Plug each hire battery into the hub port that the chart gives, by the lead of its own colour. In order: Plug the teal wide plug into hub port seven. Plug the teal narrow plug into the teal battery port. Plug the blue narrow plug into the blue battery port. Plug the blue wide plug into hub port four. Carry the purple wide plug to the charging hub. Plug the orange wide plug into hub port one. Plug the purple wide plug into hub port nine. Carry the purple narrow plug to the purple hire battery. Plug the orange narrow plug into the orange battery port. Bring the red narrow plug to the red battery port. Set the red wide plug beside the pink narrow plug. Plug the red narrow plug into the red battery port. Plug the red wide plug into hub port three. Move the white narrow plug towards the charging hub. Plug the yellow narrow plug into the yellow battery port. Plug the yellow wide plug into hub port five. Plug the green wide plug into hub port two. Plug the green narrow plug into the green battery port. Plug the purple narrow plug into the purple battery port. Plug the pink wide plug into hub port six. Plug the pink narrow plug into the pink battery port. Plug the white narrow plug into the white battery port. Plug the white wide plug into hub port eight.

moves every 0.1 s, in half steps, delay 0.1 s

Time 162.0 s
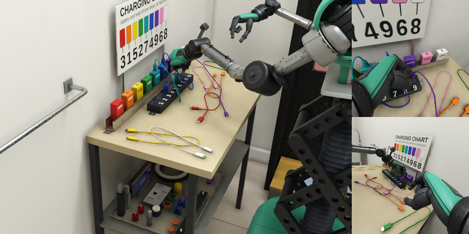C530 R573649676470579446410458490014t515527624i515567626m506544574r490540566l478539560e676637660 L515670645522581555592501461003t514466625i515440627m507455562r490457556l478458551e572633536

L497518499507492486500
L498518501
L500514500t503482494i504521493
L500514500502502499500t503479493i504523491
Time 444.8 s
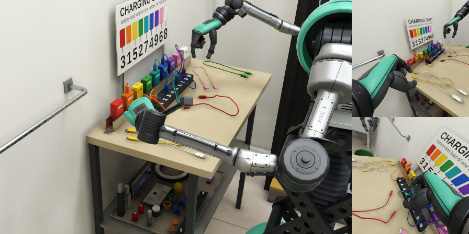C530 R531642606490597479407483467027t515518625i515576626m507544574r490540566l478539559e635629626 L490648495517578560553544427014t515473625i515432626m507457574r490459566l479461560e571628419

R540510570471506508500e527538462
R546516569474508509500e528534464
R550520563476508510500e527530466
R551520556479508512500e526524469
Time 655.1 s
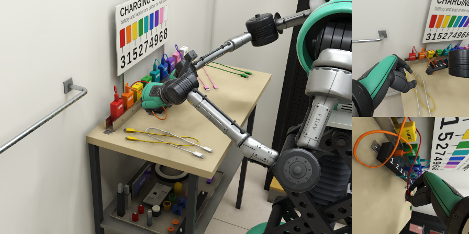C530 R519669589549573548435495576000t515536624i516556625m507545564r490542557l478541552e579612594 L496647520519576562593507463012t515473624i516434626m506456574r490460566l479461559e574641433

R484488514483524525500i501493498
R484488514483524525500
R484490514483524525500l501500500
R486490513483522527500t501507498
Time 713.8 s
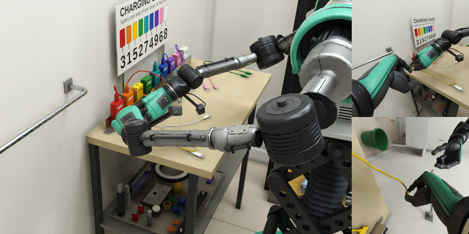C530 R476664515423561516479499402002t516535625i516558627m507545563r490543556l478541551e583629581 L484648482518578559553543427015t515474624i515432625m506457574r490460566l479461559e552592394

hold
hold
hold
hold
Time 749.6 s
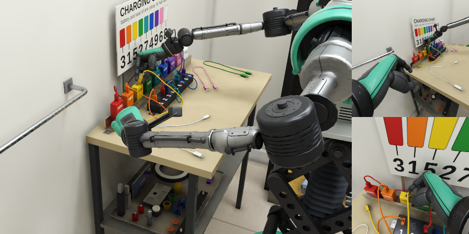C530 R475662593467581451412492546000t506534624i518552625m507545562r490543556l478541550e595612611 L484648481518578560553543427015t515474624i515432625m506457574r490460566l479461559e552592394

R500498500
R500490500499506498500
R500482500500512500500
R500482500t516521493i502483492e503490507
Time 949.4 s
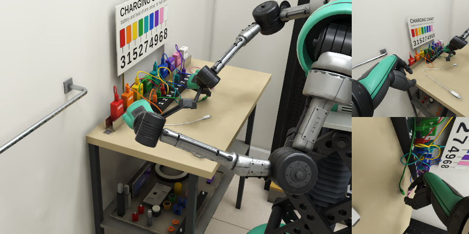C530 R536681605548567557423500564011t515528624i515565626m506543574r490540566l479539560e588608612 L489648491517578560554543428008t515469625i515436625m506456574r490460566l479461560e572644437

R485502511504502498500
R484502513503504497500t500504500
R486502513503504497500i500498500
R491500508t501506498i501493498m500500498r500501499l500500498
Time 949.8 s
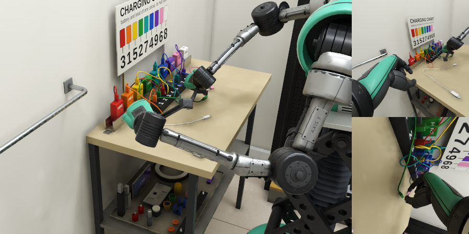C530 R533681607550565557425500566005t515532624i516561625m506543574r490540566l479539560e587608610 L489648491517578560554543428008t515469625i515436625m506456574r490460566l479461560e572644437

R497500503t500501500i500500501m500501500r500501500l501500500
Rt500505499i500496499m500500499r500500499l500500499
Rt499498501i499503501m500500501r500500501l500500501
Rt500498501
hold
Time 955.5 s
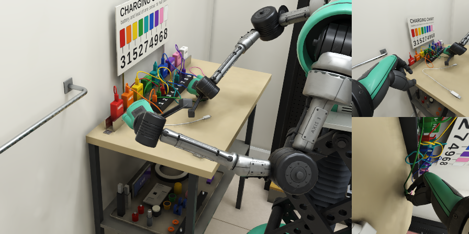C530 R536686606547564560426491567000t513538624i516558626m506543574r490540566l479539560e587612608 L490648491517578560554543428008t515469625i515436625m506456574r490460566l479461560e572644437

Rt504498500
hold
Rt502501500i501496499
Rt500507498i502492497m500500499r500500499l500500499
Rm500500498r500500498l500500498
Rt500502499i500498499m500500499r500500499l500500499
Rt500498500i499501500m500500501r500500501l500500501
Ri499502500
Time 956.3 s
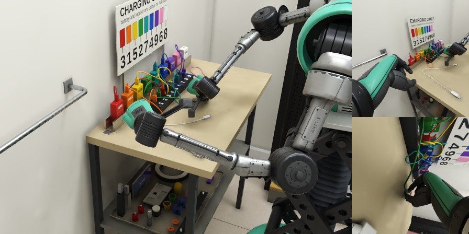C530 R536686606547564560427491567000t515536624i516557625m506544573r490540565l478539558e587612608 L490648491517578560554543428008t515469625i515436625m506456574r490460566l479461560e572644437

Rt501497500i500502500
Rt501497500i500503500
Rt501496500i500503500
hold
hold
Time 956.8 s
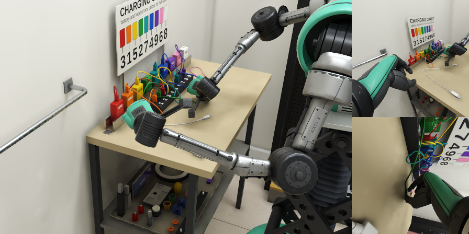C530 R536686606547564560426491567006t516532624i516561625m506544575r490540566l478539560e587612608 L489648491517578560554543428008t515469625i515436625m506456574r490460566l479461560e572644437

R496500500501502497500
R493500499500504496500
R493502499500506496500t500499501
R496502500499508498500
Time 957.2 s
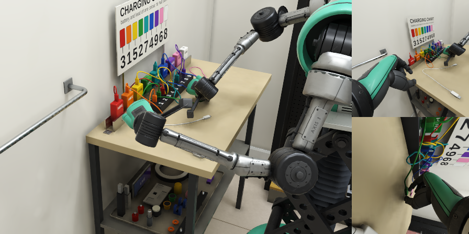C530 R536686606549564560427492568008t516530624i516562625m506544575r490540566l478539560e586613607 L490648491517578560554543428008t515469625i515436625m506456574r490460566l479461560e572644437

R498504501500506500500t501500500
R500506500500504500500
R501508502t503501500
R501508502
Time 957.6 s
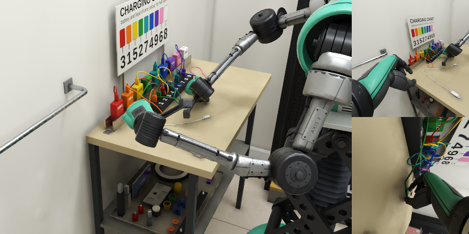C530 R535687605553563557430493571008t513530624i516562625m506544575r490540566l478539560e585613605 L490648491517578560554543428008t515469625i515436625m506456574r490460566l479461560e572644437

hold
Rt506501500
Rt507500500
Rt508500500
Ri499500500
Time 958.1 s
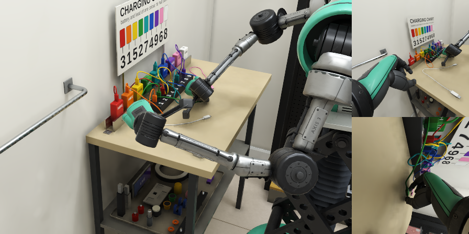C530 R535687605553563557430494572008t512530624i515563626m506544575r490540566l478539560e585614604 L490648491517578560554543428008t515469625i515436625m506456574r490460566l479461560e572644437

Rt509501501
Rt510501501
hold
Rt511498500i500504500
R501500502t511497500i500503500
R500494500t512496500
R498486501500500500500
R497480499t508497500
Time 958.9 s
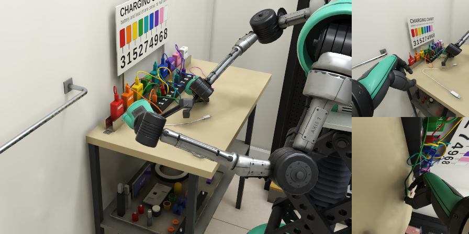C530 R535686605553563557430494572010t516529624i515565625m506544575r490540566l478539560e585613605 L490648491517578560554543428008t515469625i515436625m506456574r490460566l479461560e572644437

R487478495500504491500t504498500
R477480493499508483500t495501500
R482486493500508485500t492502500
Rt493502500
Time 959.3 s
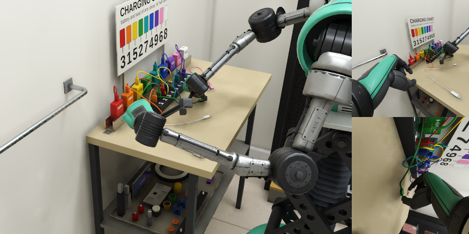C530 R533682604558559555432498574013t523526624i515565625m506544575r490540566l478539560e583612602 L490648491517578560554543428008t515469625i515436625m506456574r490460566l479461560e572644437

Rt496501500
hold
hold
Rl501500500
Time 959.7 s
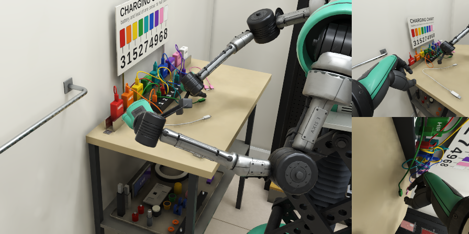C530 R532681604561557554433500575011t515528624i515565625m506544575r490540566l478539560e581612600 L490648491517578560554543428008t515469625i515436625m506456574r490460566l479461560e572644437

hold
hold
R500504500500504500500
R500508500500510500500
R499514498502518499500
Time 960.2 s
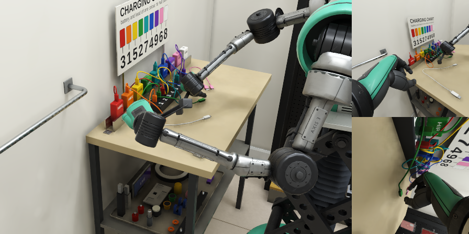C530 R532682604562557554434500575011t515528624i515565625m506544575r490540566l479539560e581612599 L489648491517578560554543428008t515469625i515436625m506456574r490460566l479461560e572644437

R498518496502520499500
R498518496502514499500
R500516500500508500500
R502514499
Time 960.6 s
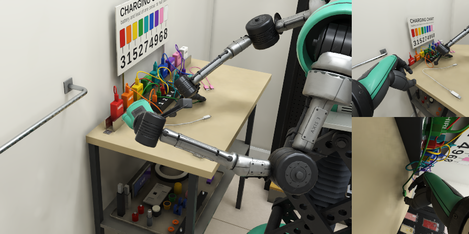C530 R532685603568556547444500583011t515528624i515565625m506544575r490540566l479539560e580615592 L489648491517578560554543428008t515469625i515436625m506456574r490460566l479461560e572644437

R500512500
R500508500
R500508500
hold
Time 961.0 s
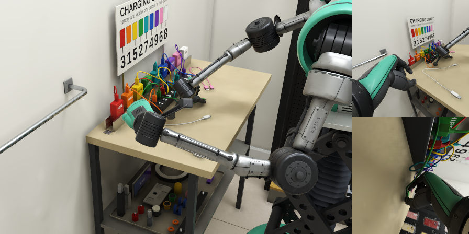C530 R532687603569556545445500584011t514528624i515565625m506544575r490540566l479539560e580616590 L490648491517578560554543428008t515469625i515436625m506456574r490460566l479461560e572644437

hold
Rt501503500i500498500
Rt501505500i500495500
hold
Rt501505500i501494500
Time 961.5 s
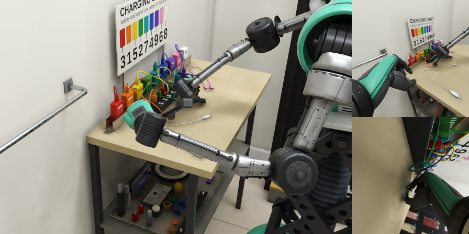C530 R532687603569556546445499584009t514530624i515564626m506544575r490540566l479539560e580617590 L490648491517578560554543428008t515469625i515436625m506456574r490460566l479461560e572644437

Rt501504500i501493500
Rt501504500i501492499
Rt501505500i502490499
Ri502489499
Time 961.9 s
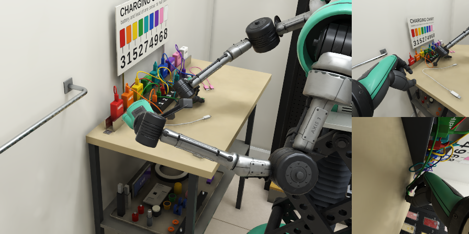C530 R532687603569556546445499584003t514535624i515562627m506544574r490540566l479539560e579617590 L490648491517578560554543428008t515469625i515436625m506456574r490460566l479461560e572644437

Rt501505498i502489497
Rt502515494i503480492m500500497r500500497l500500498
Rt503524489i505471486
Rt503525489i506469485m500500497r500500497l501500497
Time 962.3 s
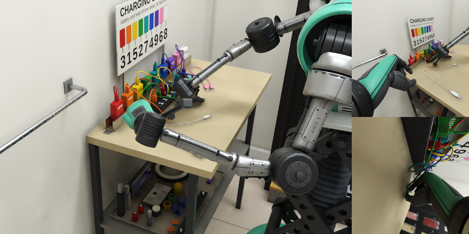C530 R531687604569556546445499584000t515537624i515560627m506544574r490540566l479539559e579617590 L490648491517578560554543428008t515469625i515436625m506456574r490460566l479461560e572644437

R504506498i506468485m500500497r500500497
R504500498t503523490m500500497r500500497l501500497e498492505
R504490498m500500497r500500497
R502482499m500500497r500500497l500500498
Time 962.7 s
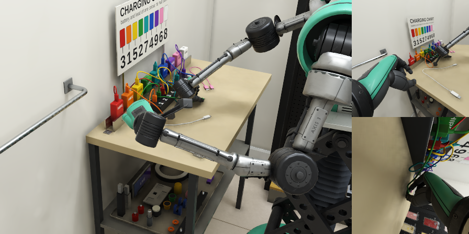C530 R532687603569556546445499584000t515538624i516560627m506544570r491540562l480539556e579616590 L490648491517578560554543428008t515469625i515436625m506456574r490460566l479461560e572644437

R500478500t502517493i504476490m500500497r500500497l500500498
R502474499t501510497i502483494m500500497l500500498
R502470499m500500497r499501498l500501498
R500480500t502512496i503484494m500500497
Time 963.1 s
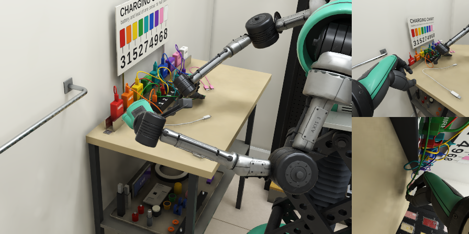C530 R532683603569557545445500583000t514537624i515559626m506544566r491540558l479539553e579613593 L489648491517578560554543428008t515469625i515436625m506456574r490460566l479461560e572644437

R501492502m500501498
Rt502514495i502486495m500501498r500501499l500501499
hold
hold
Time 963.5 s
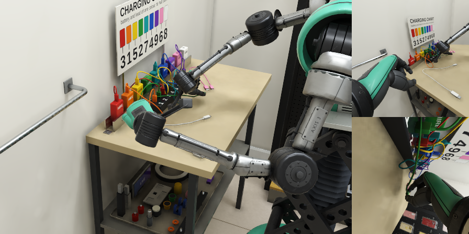C530 R532680603569557545445500584001t514535624i516558626m507545563r490541557l479540552e579612595 L489648491517578560554543428008t515469625i515436625m506456574r490460566l479461560e572644437

R500482500499498503500r500502499l500501500
R502464499496498506500e503474531
R504450498492496512500e505454550
R508446494487494516500e510448559
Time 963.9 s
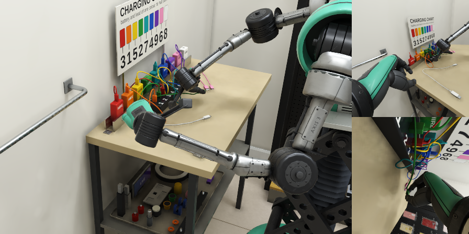C530 R532677603567559545444499583001t514535624i516558626m507545562r490543556l478542551e580610598 L489648491517578560554543428008t515469625i515436625m506456574r490460566l479461560e572644437

R513454490484492522500t503515495i503484494e521452563
R517464484481490526500t503518494i503482493e529462562
R520472480480490528500t503520493i504479492
R519474479480490528500t503523491i504477490
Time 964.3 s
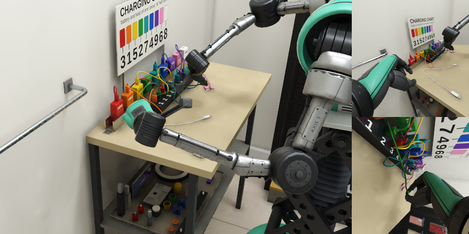C530 R534668601554573542439499579001t515536624i516558626m507545562r490543556l478542551e584600611 L489648491517578560554543428008t515469625i515436625m506456574r490460566l479461560e572644437

R518474481480490528500t503525489i504474488
R516476482479490527500t504526489i501471486
R505478487477490527500t506523491i502474488
R492478492477488527500t506520493i503478491
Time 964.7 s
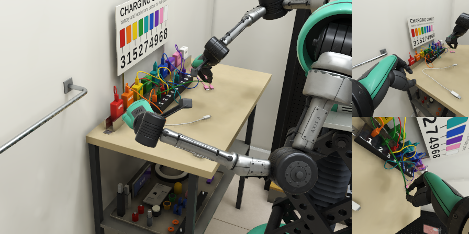C530 R537663596533588533433497575000t513537624i516558626m507545562r490543556l478542551e593597622 L489648491518578560554543428008t515469625i515436625m506456574r490460566l479461560e572644437

R480476498476488526500t506519493i503480492
R469476503476488526500t505512496i498485494
R464472507474488526500t507512496i494483493e541484528
R464468507474488526500i501484494
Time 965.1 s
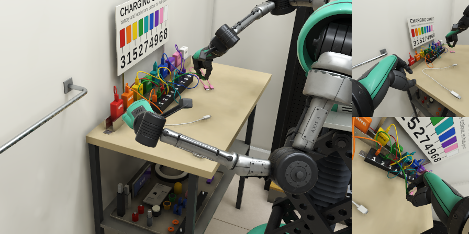C530 R532658595513597519428496569000t513537624i517558626m507545562r490543556l478542551e602595629 L489648491517578560554543428008t515469625i515436625m506456574r490460566l479461560e572644437

R460464509474488526500t503518494i503482494
R457466512474488525500t501516494i503484494
R446462517474488525500t500517493i503482493
R434460520474488525500t501519492i504479491
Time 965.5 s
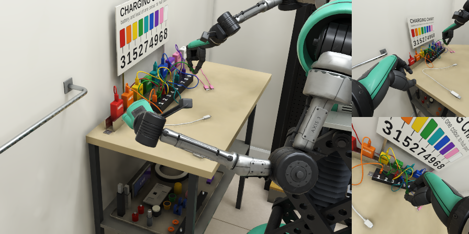C530 R524652596495600503424494564001t518536624i516559626m507545562r490543556l478542551e610593635 L490648491517578560554543428008t515469625i515436625m506456574r490460566l479461560e572644437

R420474526473488523500t501522491i505477490e509498505
R411490530473488523500t501525490i505474489e495504498
R405498533473486523500t501527488i505472487e485512491
R403502533473486523500e477516486
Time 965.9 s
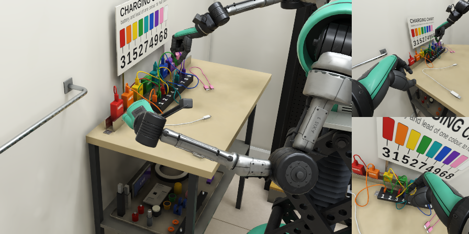C530 R506646601478596481419493558000t518536624i516558626m507545562r490543556l478542551e612593636 L490648491517578560554543428008t515469625i515436625m506456574r490460566l479461560e572644437

R409506531472488521500e470520480
R418510527474490520500t502526489e464520477
R437518521479492518500
R461532515486494513500
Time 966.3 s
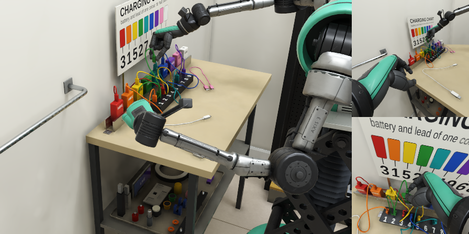C530 R487646606467585460415491551000t516537624i517558626m507545562r490543556l478542551e606596632 L489648491517578560554543428008t515469625i515436625m506456574r490460566l479461560e572644437

R482542508491496508500
R495548502493498505500
R500540500t503519493i503478491
R500526500498500501500t502512496i501485494
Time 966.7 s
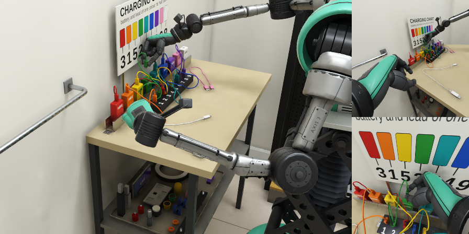C530 R481652608463580452413489549000t515537624i517558626m507545562r490543556l478542551e602601628 L489648491517578560554543428008t515469625i515436625m506456574r490460566l479461560e572644437

R500512500i502485495
hold
R502500499501500502500
hold
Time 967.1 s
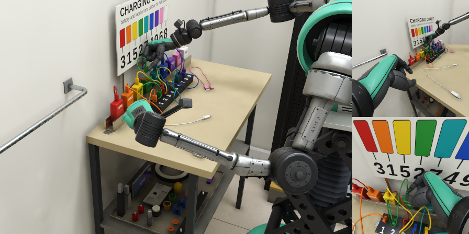C530 R481657608463579451413489549001t516536624i516559626m507545562r490543556l478542551e602603627 L489648491517578560554543428008t515469625i515436625m506456574r490460566l479461560e572644437

R500500500500500500500
hold
R500498500
hold
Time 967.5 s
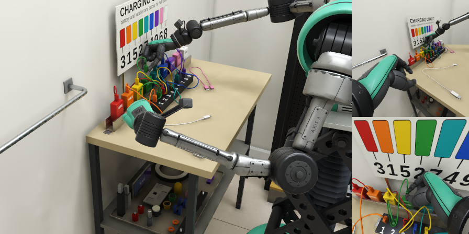C530 R481657608462579451413489549001t516536624i516559626m507545562r490543556l478542551e602603627 L490648491517578560554543428008t515469625i515436625m506456574r490460566l479461560e572644437

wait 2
R502506499499496498500
R503512501501492497500
R503514501501490497500
R502512499501490497500t500512496i503484494e493500494
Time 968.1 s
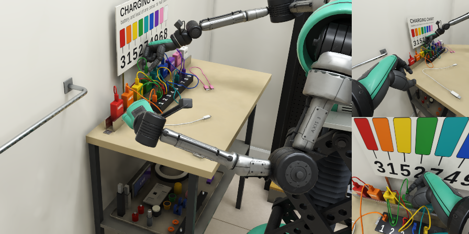C530 R481658608465579450412490546001t516536624i516559626m507545562r490543556l478542551e602603627 L489648491517578560554543428008t515469625i515436625m506456574r490460566l479461560e572644437

R502508499
Rt501515495i503481493
Rt501518494i503479492
R500504500t502521492i504477490
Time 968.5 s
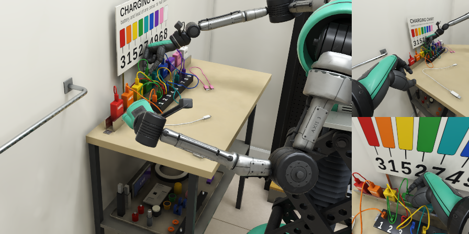C530 R482660608468580450410490542001t515535624i516558626m507545562r490543556l478542551e601603626 L490648491517578560554543428008t515469625i515436625m506456574r490460566l479461560e572644437

Rt503524491i505475489
Rt503526489i505472487
Rt504527488i505471486
hold
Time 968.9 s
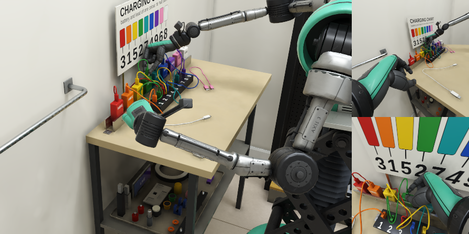C530 R482660608468580450410490542001t515536624i516557626m507545562r490543556l478542551e601603626 L490648491517578560554543428008t515469625i515436625m506456574r490460566l479461560e572644437

R502502499500500500500t504526489i505473487
R501502497503502497500t503524491i505475489
R499502498507504495500t503522492i505476490
R499502498508504494500t503518494i504480492
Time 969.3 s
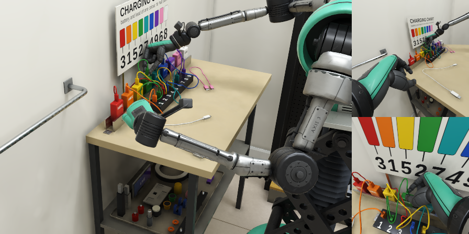C530 R482660608468581451410491543000t514536624i516557626m507545562r490543556l478542551e601602627 L490648491517578560554543428008t515469625i515436625m506456574r490460566l479461560e572644437

R500502500505504496500t502512496i503486495
R500504500t501510497i501488496
R500504500
R502506499t502512497i500487496
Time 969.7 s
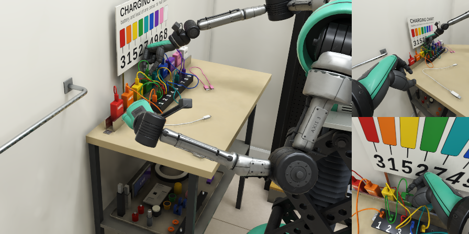C530 R482661608470584455411492545001t514535624i518557626m507545562r490543556l478542551e599601626 L489648491517578560554543428008t515469625i515436625m506456574r490460566l479461560e572644437

R502508499t503514496i502485495
R501510502500500500500t503516495i503483494
R500510500t503518494i503481493
R502510499t503519493i503480492
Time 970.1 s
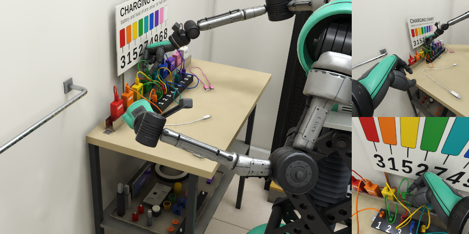C530 R482661608469584455411491545001t514535625i517557627m507545562r490543556l478542551e599601626 L490648491517578560554543428008t515469625i515436625m506456574r490460566l479461560e572644437

Rt503520493i502479491
hold
Ri496481492
Ri492485493
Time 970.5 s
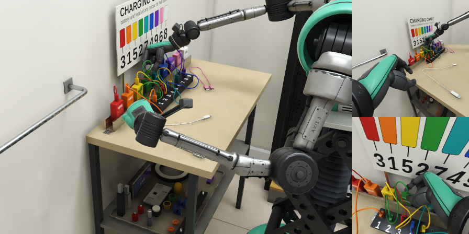C530 R482661608470584456411491544000t510538623i528553626m507545562r490543556l478542551e599601626 L490648491517578560554543428008t515469625i515436625m506456574r490460566l479461560e572644437

hold
Ri497481492
hold
hold
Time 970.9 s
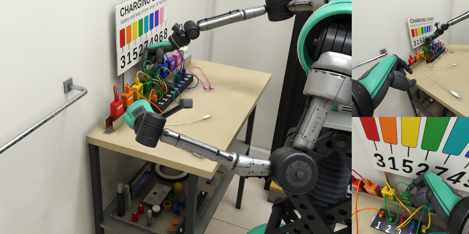C530 R481661608470584456411491544000t507538623i520556626m507545562r490543556l478542551e599601626 L490648491517578560554543428008t515469625i515436625m506456574r490460566l479461560e572644437

hold
R503506501t507518494i503481492
R503502501t506516495i503483494
R501500502t505514496i503485495
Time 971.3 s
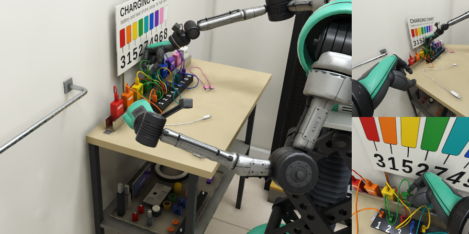C530 R482661608469584455411491544001t511535624i516557626m507545562r490543556l478542551e599601626 L490648491517578560554543428008t515469625i515436625m506456574r490460566l479461560e572644437

R500498500t505513496i503486495
R502496499t504512497
R502498499i501487496
Rt504511497
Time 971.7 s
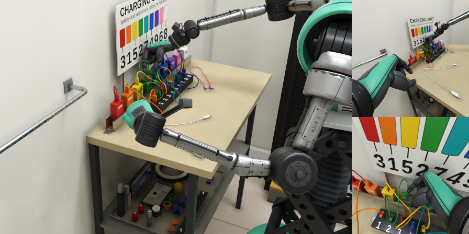C530 R482661608470584455411492544001t512535625i517557627m507545562r490543556l478542551e599601626 L489648491517578560554543428008t515469625i515436625m506456574r490460566l479461560e572644437

Ri501488496m500500501
hold
Ri501488496r499500501
hold
